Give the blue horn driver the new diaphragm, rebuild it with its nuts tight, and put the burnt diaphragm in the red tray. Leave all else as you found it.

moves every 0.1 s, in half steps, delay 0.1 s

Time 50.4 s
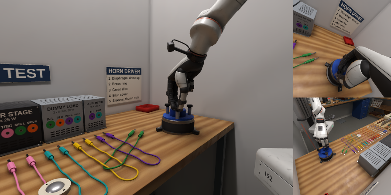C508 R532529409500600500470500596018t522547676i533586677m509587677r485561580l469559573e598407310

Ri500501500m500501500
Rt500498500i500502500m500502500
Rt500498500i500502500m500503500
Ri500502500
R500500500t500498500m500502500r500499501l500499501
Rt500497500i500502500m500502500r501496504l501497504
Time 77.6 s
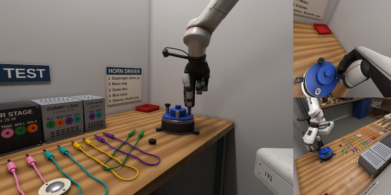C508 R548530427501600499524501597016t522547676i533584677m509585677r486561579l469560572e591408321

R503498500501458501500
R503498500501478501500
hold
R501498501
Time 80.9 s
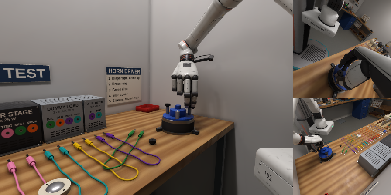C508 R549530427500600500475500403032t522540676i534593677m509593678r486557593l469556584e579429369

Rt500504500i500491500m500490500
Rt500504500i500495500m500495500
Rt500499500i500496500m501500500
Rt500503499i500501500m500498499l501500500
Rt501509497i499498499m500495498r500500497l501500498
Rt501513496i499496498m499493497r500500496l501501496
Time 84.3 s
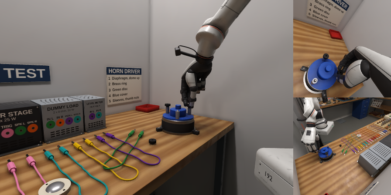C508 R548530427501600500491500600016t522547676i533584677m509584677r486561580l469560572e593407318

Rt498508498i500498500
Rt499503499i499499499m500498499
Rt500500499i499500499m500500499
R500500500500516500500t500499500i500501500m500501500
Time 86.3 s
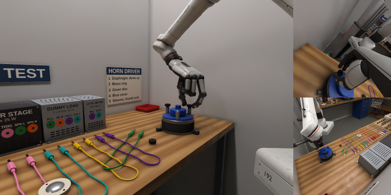C508 R548529427501600501563500422032t521539676i533593678m509593678r486557594l469556585e567428363

R501498499500612503500
R501498499500612503500
R500498497500588503500
R501496499500542506500
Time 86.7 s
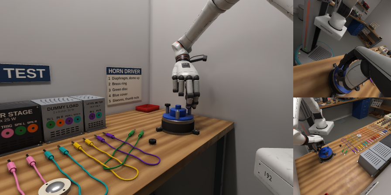C508 R549530427502600500485500401032t521539676i533593678m509593678r486557594l469556585e576430370

R499496499
hold
R499498499501500501500
hold
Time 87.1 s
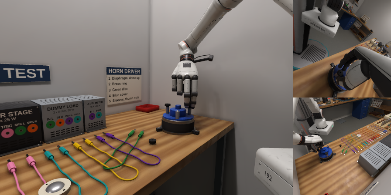C508 R549530427500600500475500403032t521539676i533593678m509593678r486557594l469556585e579429369

hold
Rt500505500i500495500m500495500
Rt500510500
Ri500495500m500495500
Rt500499500i500495500m500495500
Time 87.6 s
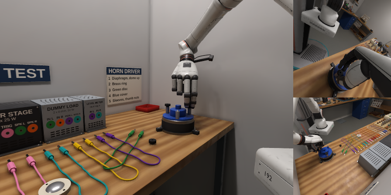C508 R549529427500600500475500403027t521542676i533590678m509590678r486557594l469556585e579429369

Rt500501500i500498500m500499500
Rt500506498m500499499r500500499l501500499
Rt501514497i499497499m500497498r500500496l501500496
Rt501517495i499495498m500494497
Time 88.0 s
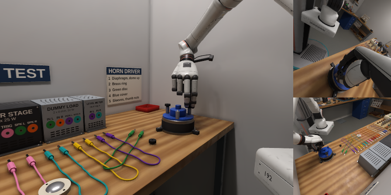C508 R549529428500600500475500403020t521546677i534586678m509586677r486557593l470556584e579429369

Rt501515496i499494498m500495498r500500496l501501496
R500498497500498500500t501515496i499493498m500494498r500500496l501501496
Rr500500496
R499498496500500500500r500501496l500501497
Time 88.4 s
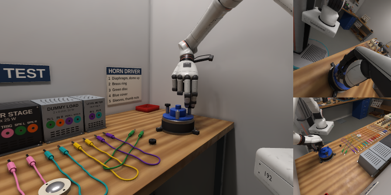C508 R549529428500600500476500403017t522547676i533586678m509586677r486557587l470557578e579429369

R502498496500476500500r500501496l500501497
R500498497500432500500
R500500497500400500500r499501496l500501497
R500500497500390497500
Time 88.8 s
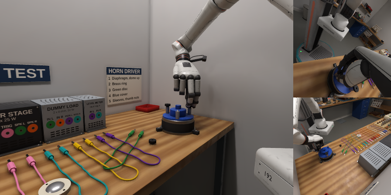C508 R549529428499600500509500400017t521547677i533585678m509585677r486558583l470558575e576430369

R500498497500386497500
R500498497500384497500r500502499l500501499
R500498497500384497500
R501498499500386497500
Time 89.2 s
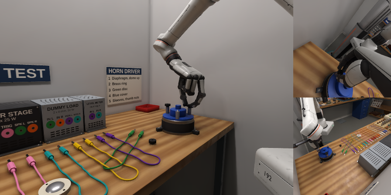C508 R548530428498600500581501442017t521547677i533585678m509585677r486559580l469560573e568427362

R503498497500384497500r499502499
R503498497503386497500
R501498499501386499500
R501498499501388499500
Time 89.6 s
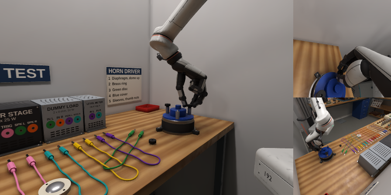C508 R548530427500600499597501525017t521547677i533585678m509585677r485561579l469560572e571417345

R501498499503392500500
R503498497501396501500
R501498499501402501500
R501498499503422503500
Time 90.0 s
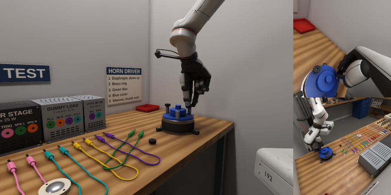C508 R548530427501600498550501587017t522547677i533585678m509585677r485561579l469560572e584409328

R501498499503440503500
R501498499501450501500
R501500499501450501500
R501498501501458501500
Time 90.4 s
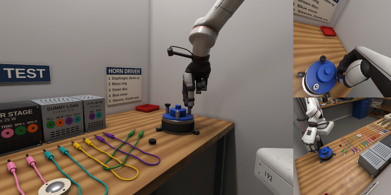C508 R548530427501600499506501600017t522547677i533585678m509585677r485561579l469560572e592408320

R501498501501478501500
R501498501501494501500
hold
hold
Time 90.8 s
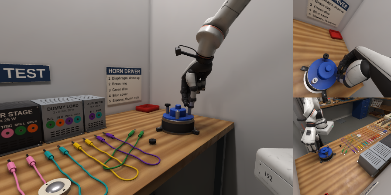C508 R549529427501600500491500600017t522547677i533585678m509585677r485561579l469560572e593407318

Rt500509498i499497499m500497499
R500498500500502500500t500502500i500499500m500499500
R500498500500520500500t500499500i500501500m500501500
R500500500500538500500t500499500i500501500m500502500
R500500500500546500500t500498500i500502500m500502500
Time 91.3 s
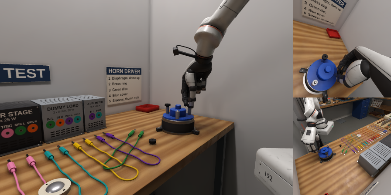C508 R549529427500600499501501600020t521545677i534586678m509586678r485561579l469560572e593407318

R500498500501548499500t500498500i500503500m500503500
R499498501501554499500t500494500i500506500m500505500r500498503l501498503
R499500501499572499500t500496499r501496505l500498504
R500502500499588499500m500503500r500497509l501497508
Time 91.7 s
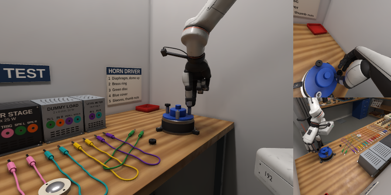C508 R549529427499600500541500591029t521541677i534591678m509591678r486560581l469559574e589408322

R499502499500598497500r500500506l500499505
R499502499500608497500r500500504l500501504
R499502499499608499500r500500503l501500502
R499502499497614500500r500500503l501500502
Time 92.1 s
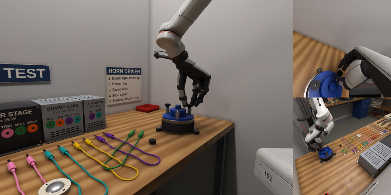C508 R549529428500600501588500548032t521540676i534593678m509593678r486558589l469557580e577413337

R500502500497616500500r500500503
R501504499497614500500r500500503l500499502
R501504499496614501500r500499502
R500502497497612503500
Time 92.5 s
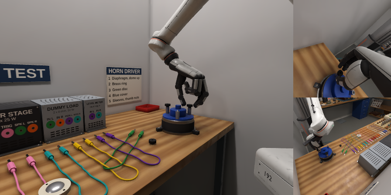C508 R549529427501600501589500454032t521540676i534593678m509593678r486558593l469556583e567423355

R501500499499616501500l501499501
R501500499500614503500
R501500499500612503500
R503498497500610503500
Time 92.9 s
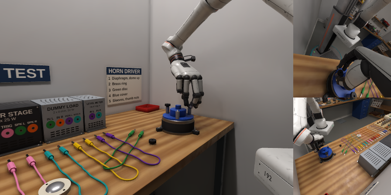C508 R548530427502600501521500402032t521540676i534593678m509593678r486557594l470555585e571431368

R501496499500580506500
R501496499500536506500
R499498499501508504500
hold
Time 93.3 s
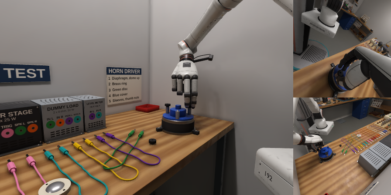C508 R549529427501600499475499403032t521540676i534593678m509593678r486557594l470555585e579429369

Ri500499500
Rt500505500i500495500m500494500
Rt500510500i500495500m500490500
Ri500494500m500495500
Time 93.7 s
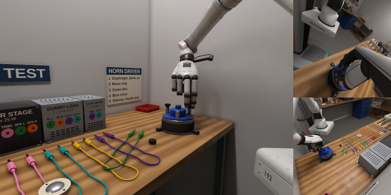C508 R549529427500600500475500403029t521541676i534591678m509592678r486557594l470555585e579429369

R500498497t500499500i500494500m500496500
Rt501502499i500498499m500498499
Rt501508497i499498498m500495498r500501497l500501497
Rt501511497i499498499r500500496l501501496
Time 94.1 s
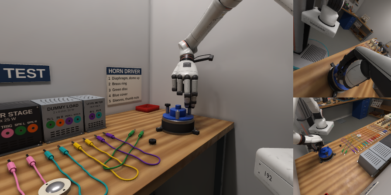C508 R548529427500600500475500403020t521545676i534585678m509586678r486557594l470555584e579429369

Rr500500496
Rm499495498r500500496l501501496
R500498497500498500500i500497499r500500496
Rr500501496l501501497
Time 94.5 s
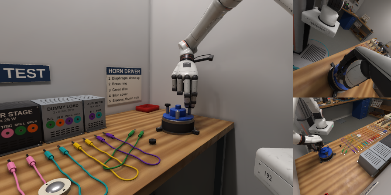C508 R549529427500600500475500403018t521546676i533585678m509585678r486557588l470557579e579429369

R500498497500500500500m500496498r500501496l500501497
R501498499500474500500
R501498499500428500500r499501496l500501497
R500500497500398500500t500510497m500495498l500501497
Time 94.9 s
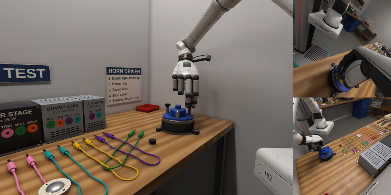C508 R549529428499600500491500400017t522547676i534585677m509585678r486558584l470558576e578429369

R500498497501386499500t500512497i499496499m500494498r500501497
R500498497500384497500t500513497r500502498l500501498
R500498497500386497500i499495499m500494498
R501498499500386497500t500514496r499502499
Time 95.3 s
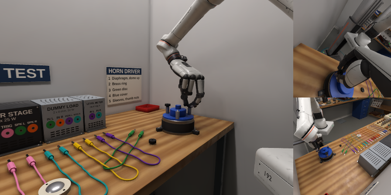C508 R548530427498600500569501427017t522547676i533585678m509584678r486560580l469560572e569429365

R501498499502384496500
R501498499502382496500
R501498499501384499500
R501498499500386500500
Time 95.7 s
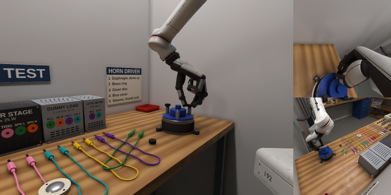C508 R548530427500600499600500507017t522547676i533584678m509584678r485561579l469560572e569420350

R501498499503390500500
R501498499503392500500
R501498499501400501500
R501498499501408501500
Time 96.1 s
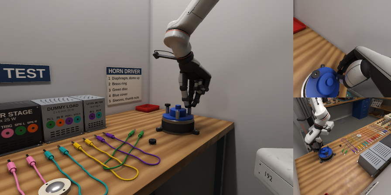C508 R548529427501600499570500572017t522546676i533584678m509584678r485561579l469560572e581410332

R501498499503424503500
R501498499503442503500
R501498499500450503500t499514496i499496499
R501500499500452503500
